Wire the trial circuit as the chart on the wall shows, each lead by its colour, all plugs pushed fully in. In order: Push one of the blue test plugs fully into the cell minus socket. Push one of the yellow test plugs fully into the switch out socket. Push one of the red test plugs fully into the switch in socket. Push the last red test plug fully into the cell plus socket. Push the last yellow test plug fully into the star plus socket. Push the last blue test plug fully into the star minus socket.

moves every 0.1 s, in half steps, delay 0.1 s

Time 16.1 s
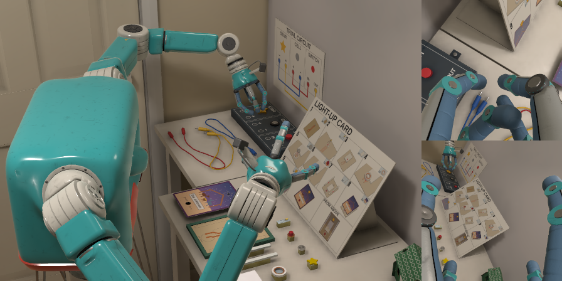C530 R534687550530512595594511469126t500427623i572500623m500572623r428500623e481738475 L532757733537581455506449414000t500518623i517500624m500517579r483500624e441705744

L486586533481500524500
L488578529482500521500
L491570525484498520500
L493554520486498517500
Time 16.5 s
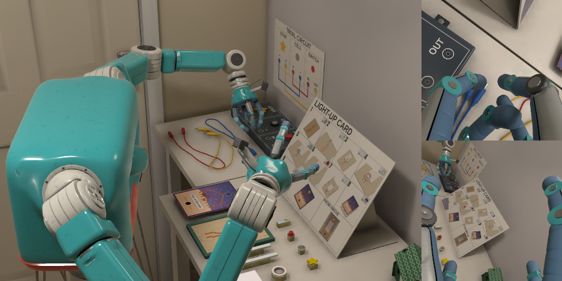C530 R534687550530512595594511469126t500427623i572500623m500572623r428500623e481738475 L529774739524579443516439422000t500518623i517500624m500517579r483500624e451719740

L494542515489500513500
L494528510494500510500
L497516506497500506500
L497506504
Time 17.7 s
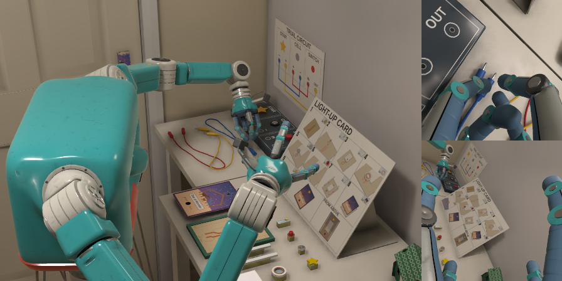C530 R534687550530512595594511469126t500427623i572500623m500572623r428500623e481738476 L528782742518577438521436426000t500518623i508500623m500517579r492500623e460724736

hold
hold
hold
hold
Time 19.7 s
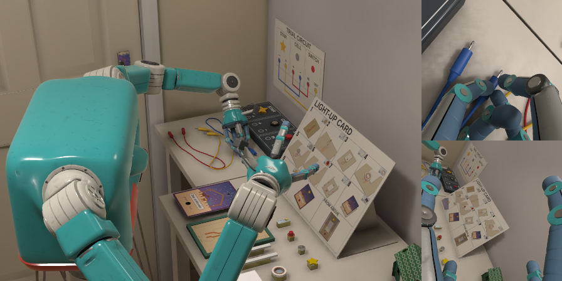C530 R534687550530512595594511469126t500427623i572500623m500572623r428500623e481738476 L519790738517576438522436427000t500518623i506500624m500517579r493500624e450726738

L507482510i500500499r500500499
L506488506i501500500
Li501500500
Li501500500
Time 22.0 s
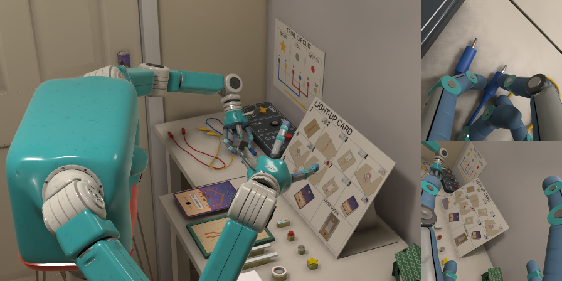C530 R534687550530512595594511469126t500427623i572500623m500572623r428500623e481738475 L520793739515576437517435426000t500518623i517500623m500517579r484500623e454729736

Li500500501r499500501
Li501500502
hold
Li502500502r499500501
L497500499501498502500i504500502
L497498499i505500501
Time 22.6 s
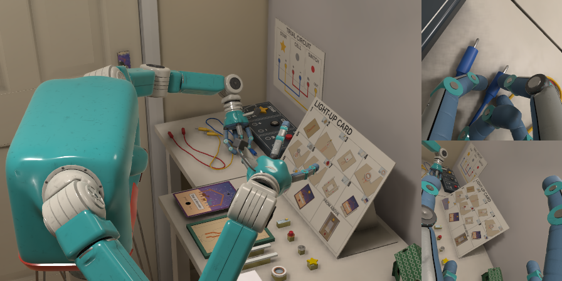C530 R534687550530512595594511469126t500427623i572500623m500572623r428500623e481738476 L520793739515576437517435426000t500518623i515500624m500517579r483500624e454729736

L497498499500498500500
Li501500499r500500499
Lr501500499
Li499500498r501500499
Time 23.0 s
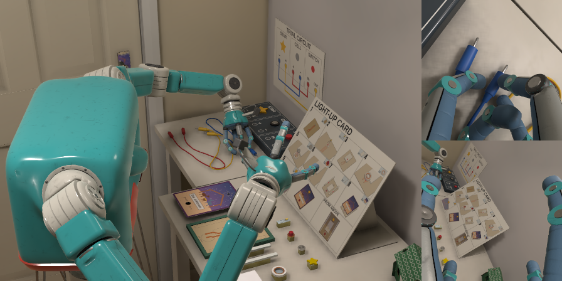C530 R534687550530512595594511469126t500427623i572500623m500572623r428500623e481738476 L520793739515576437518436426000t500518623i517500623m500517579r483500623e453729736

Li492500500r508500500
Li492500500r511500497
Li489500498r511500497
Li487500495r513500495
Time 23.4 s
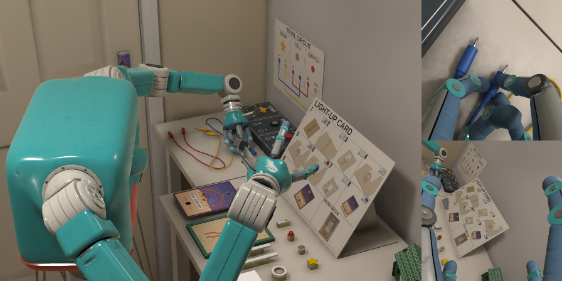C530 R534687550530512595594511469126t500427623i572500623m500572623r428500623e481738476 L520793739515576437518436426000t500518623i512500623m500517579r490500622e453729736

Li486500494r513500494
hold
hold
Li487500493
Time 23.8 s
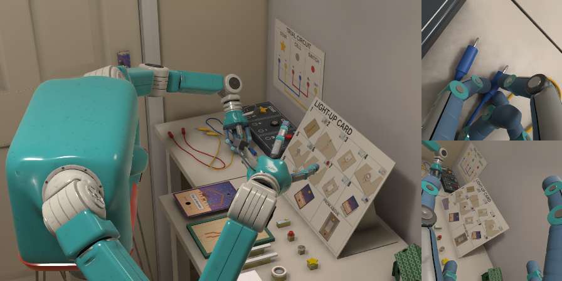C530 R534687550530512595594511469126t500427623i572500623m500572623r428500623e481738476 L520792739515576437518436426000t500518623i511500624m500517579r491500623e453729736

hold
hold
L498484501e494484506
L498470501
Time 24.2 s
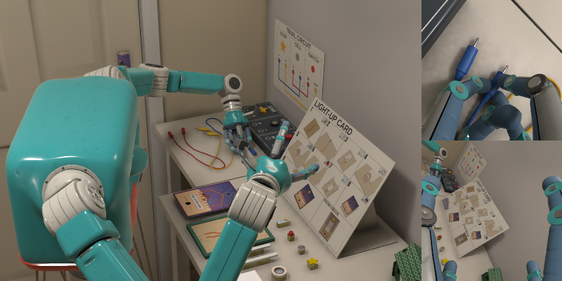C530 R534687550530512595594511469126t500427623i572500623m500572623r428500623e481738476 L520792739515577438518436426000t500518623i511500624m500517579r491500623e453727737

L500462500
L499466498500500500500
L497478499
hold
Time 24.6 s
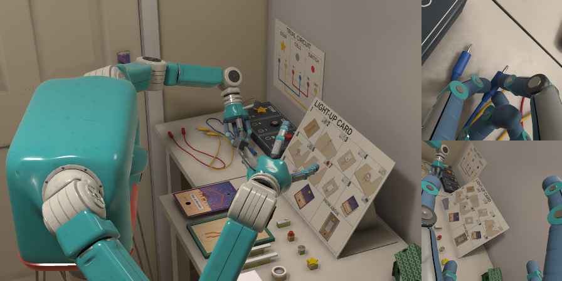C530 R534687550530512595594511469126t500427623i572500623m500572623r428500623e481738476 L520785739515577438518436425000t500518623i511500624m500517579r491500623e451724739

hold
L500498500
hold
L499492503504502500500
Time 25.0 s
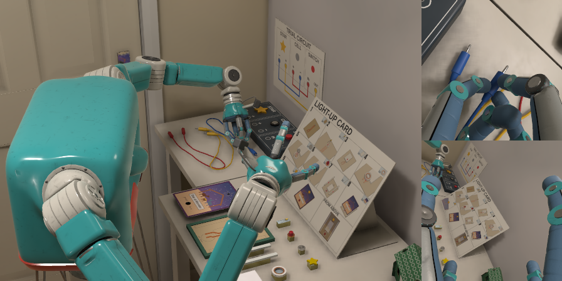C530 R534687550530512595594511469126t500427623i572500623m500572623r428500623e481738476 L520785739515577438518436426000t500518623i511500624m500517579r491500623e451724739

L498486508508504498500
L500478516516506496500
L501470522522508495500
L501462527528512494500
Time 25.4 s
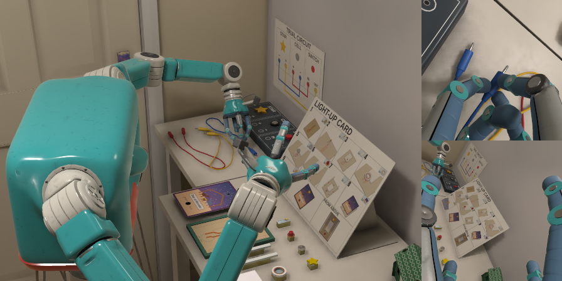C530 R534687550530512595594511469126t500427623i572500623m500572623r428500623e481738476 L520782743515583446513444418000t500518623i511500624m500517579r491500623e449719741

L498456530530514493500
L499456532532514492500
L500456534532512492500
L500460534532512492500
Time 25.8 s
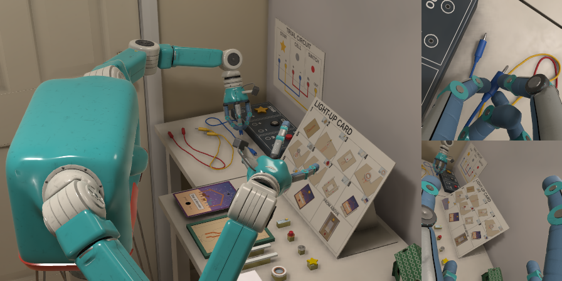C530 R534687550530512595594511469126t500427623i572500623m500572623r428500623e481738476 L520773750515593465502464407000t500518623i511500624m500517579r491500623e446710743

L499466537532514492500
L501476543532514492500
L501482547534514491500
L501488547535514493500
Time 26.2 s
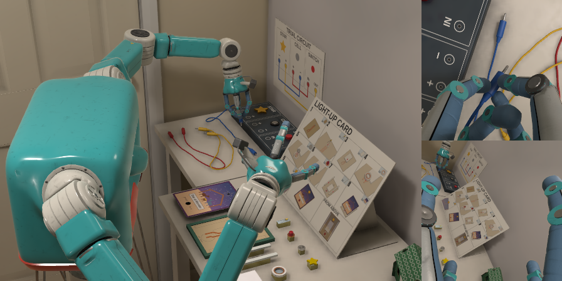C530 R534687550530512595594511469126t500427623i572500623m500572623r428500623e481738476 L521768759518597487490488401000t500518623i511500624m500517579r491500623e443704744

L502492549535514493500
L501496552532514492500
L501496552532514492500
L501494552534514491500
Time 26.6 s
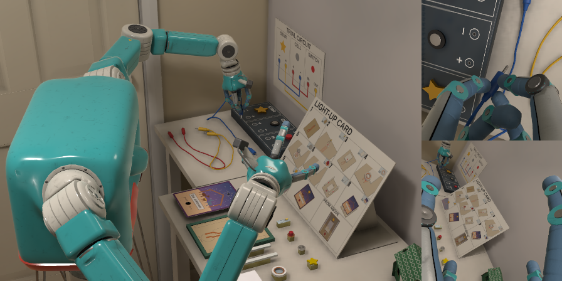C530 R534687550530512595594511469126t500427623i572500623m500572623r428500623e481738476 L521767771523597509480514403000t500518623i511500624m500517579r491500623e441701744

L501494552534512491500
L499496553532512492500
L501496552533514494500
L499496553535514493500
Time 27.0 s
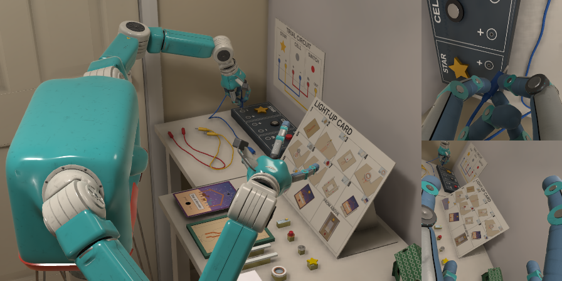C530 R534687550530512595594511469126t500427623i572500623m500572623r428500623e481738476 L522766782531591529472538412000t500518623i511500624m500517579r491500623e439699745

L500496550534514491500
L500500546532512492500
L500506541532512492500
L499518532534514491500
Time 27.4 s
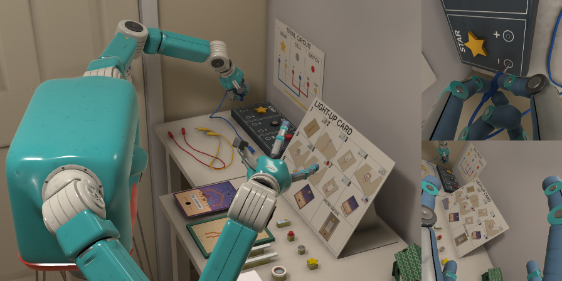C530 R534687550530512595594511469126t500427623i572500623m500572623r428500623e481738476 L522766793539579546467559427000t500518623i511500624m500517579r491500623e437699745

L498526526535514493500
L498528517530512493500
L499524510526510493500
L498518505518508495500
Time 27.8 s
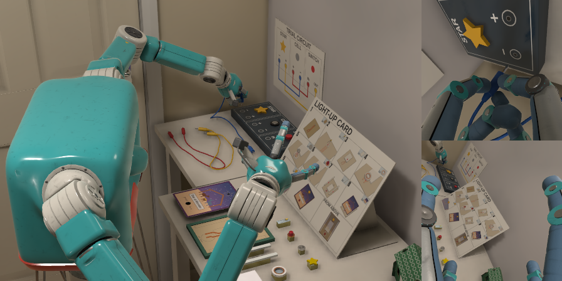C530 R534687550530512595594511469126t500427623i572500623m500572623r428500623e481738476 L522772797548566558464575445000t500518623i511500624m500517579r491500623e435705745

L500510504512504498500e502512499
L499504503506502499500e502504499
hold
L498498501
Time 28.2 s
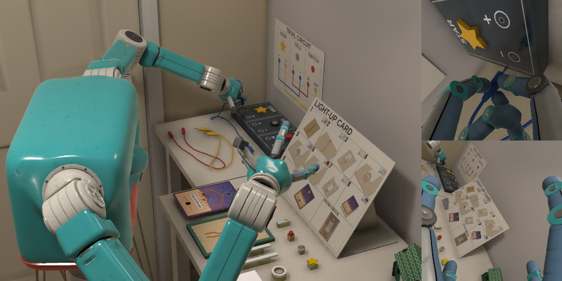C530 R534687550530512595594511469126t500427623i572500623m500572623r428500623e480738476 L522774797550562560464579450000t500518623i511500624m500517579r491500623e435706745

hold
hold
L499500498502500499500
L499504498503500501500
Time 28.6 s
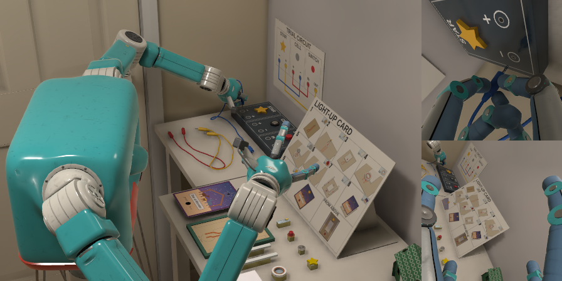C530 R534687550530512595594511469126t500427623i572500623m500572623r428500623e480738476 L523774797550561561464579450000t500518623i511500624m500517579r491500623e435707745

L500510496503500501500
L501510497504500500500
L499510498
L499508498
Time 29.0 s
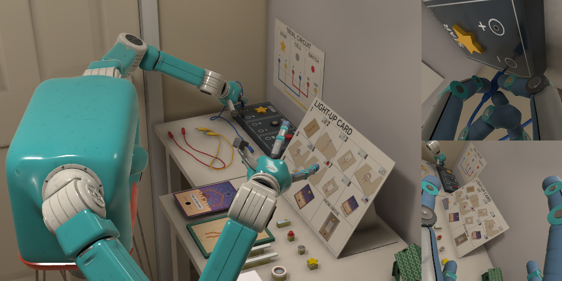C530 R534687550530512595594511469126t500427623i572500623m500572623r428500623e480738476 L523777797550560562463580452000t500518623i511500624m500517579r491500623e435710745

L500504500
L500502500
hold
hold
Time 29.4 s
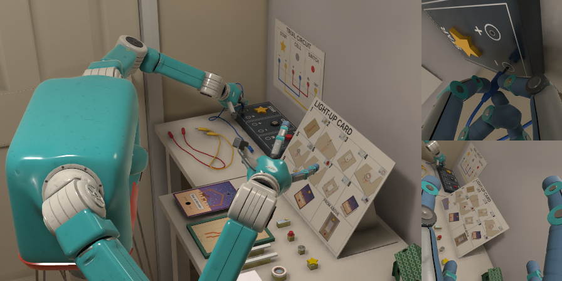C530 R534687550530512595594511469126t500427623i572500623m500572623r428500623e480738476 L523777797550560562463580452000t500518623i511500624m500517579r491500623e436711744

hold
hold
L498502501
L498506501
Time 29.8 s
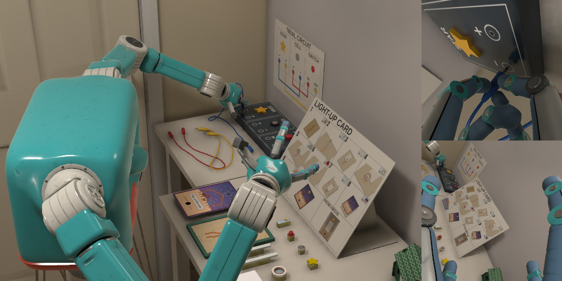C530 R534687550530512595594511469126t500427623i572500623m500572623r428500623e480738476 L523778797550560562463580452000t500518623i511500624m500517579r491500623e435711744

L498514501
L499520498
L500522500
L500518500
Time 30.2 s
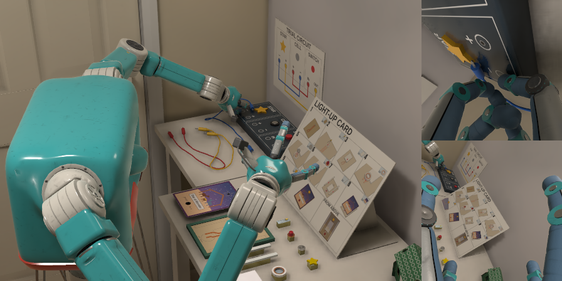C530 R534687550530512595594511469126t500427623i572500623m500572623r428500623e480738476 L523782797550560562463580452000t500517623i506500621m500517579r496500620e436714744

L499518498
L497522499t500504502
Lt500509503
L501514502t500516505
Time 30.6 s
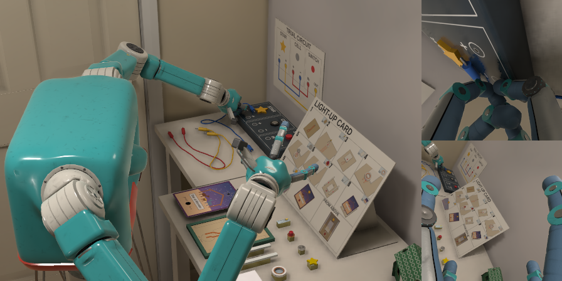C530 R534687550530511595594511469126t500427623i572500623m500572623r428500623e480738476 L522783796550560562463580452000t500511620i506500621m500517579r496500620e436716744

L501502502t500522506
L501492502t500527506
L500488500t500526505
L496490497t500518502
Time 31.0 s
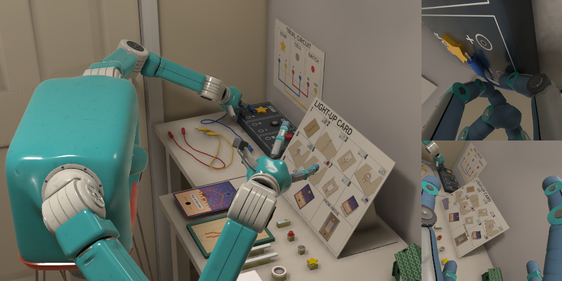C530 R534687550530512595594511469126t500427623i572500623m500572623r428500623e480738476 L523780797550560562463580452000t500526624i506500621m500517579r496500620e436713744

L496496497t500503499
Lt500489495
Lt500478492
Lt500480494
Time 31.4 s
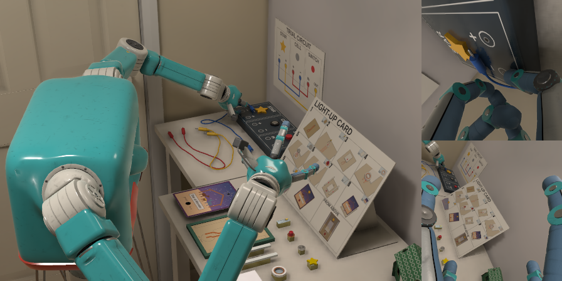C530 R534687550530512595594511469126t500427623i572500623m500572623r428500623e480738476 L523780797550560562463580452000t500518620i506500621m500517579r496500620e436713744

Lt500496502
Lt500506505
Lt500507504i510500502r490500502
Lt500505502
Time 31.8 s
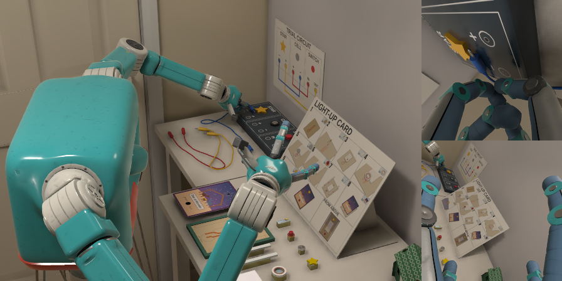C530 R534687550530512595594511469126t500427623i572500623m500572623r428500623e480738476 L523780797550560562463580452000t500516622i507500621m500517579r495500621e436713744

Li510500502r489500502
Lr493500502
hold
hold
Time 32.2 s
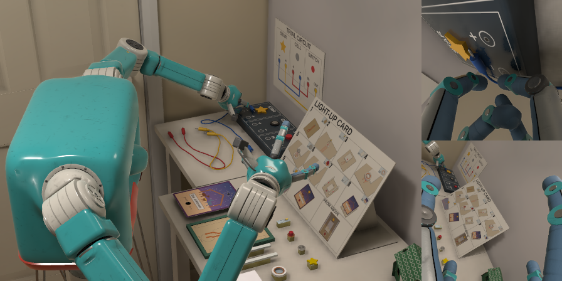C530 R534687550530512595594511469126t500427623i572500623m500572623r428500623e480738476 L523779797550560562463580452000t500518623i516500623m500517579r484500623e436713744

hold
Lr499500500
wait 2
L500488500502500508500
L502478499505498518500
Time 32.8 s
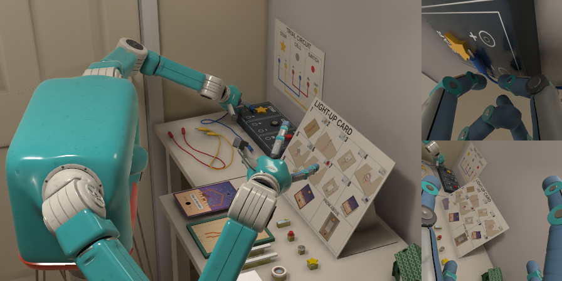C530 R534687550530512595594511469126t500427623i572500623m500572623r428500623e480738476 L523779797549561563462579453000t500518623i516500623m500517579r484500623e436712744

L505472502509498525500
L508478502511500533500
L505486502517514539500
L502494499521532543500
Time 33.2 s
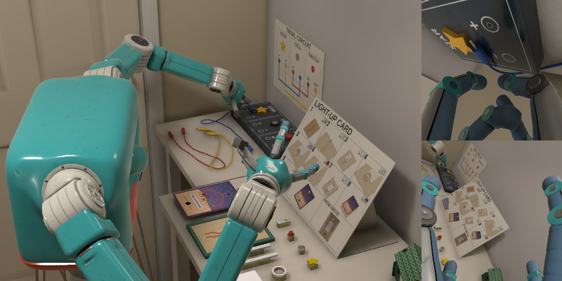C530 R534687550530512595594511469126t500427623i572500623m500572623r428500623e480738476 L524775797536565567443572461000t500518623i516500623m500517579r483500623e442710744

L498498501527548549500
L500496500531558558500
L498496501533560562500
L499498498534562563500
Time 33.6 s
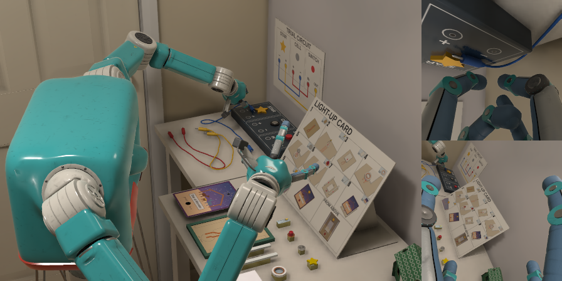C530 R534687550530512595594511469126t500427623i572500623m500572623r428500623e480738476 L524775798536564568411545504000t500518623i516500623m500517579r483500623e443706744

L499498498534562563500
L498496501534562563500
L498498501534562563500
L500498500534562563500
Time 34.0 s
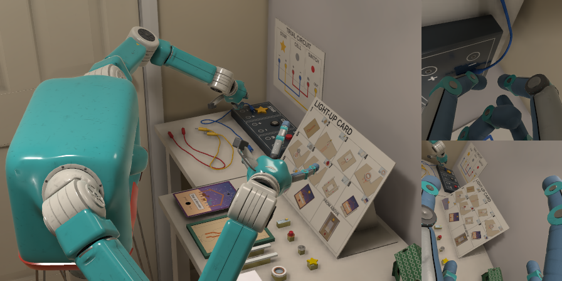C530 R534687550530512595594511469126t500427623i572500623m500572623r428500623e480738476 L524775797536564568414495551000t500518623i516500623m500517579r483500623e445704744

L500498500534562563500
L498496501533560562500
L498496501530552554500
L500496500523542547500
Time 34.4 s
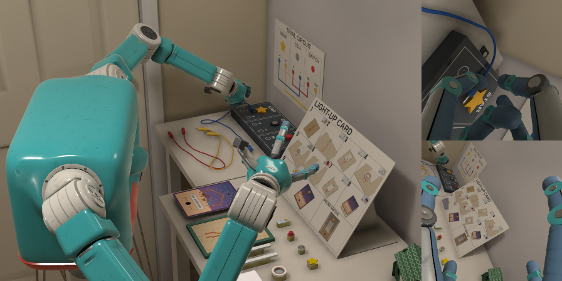C530 R534687550530512595594511469126t500427623i572500623m500572623r428500623e480738476 L524775798537564568454449573000t500518623i516500623m500517579r483500623e446701744

L505496502516524542500
L512496505512506539500
L516500505509500538500
L516504505508498539500
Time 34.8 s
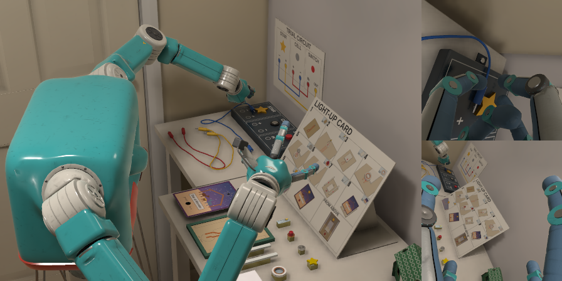C530 R534687550530512595594511469126t500427623i572500623m500572623r428500623e480738476 L526775799524567571479432571000t500518623i516500623m500517579r483500623e453704742

L514508504505498538500
L513510502504498537500
L507510501503498530500
L503508501502500524500
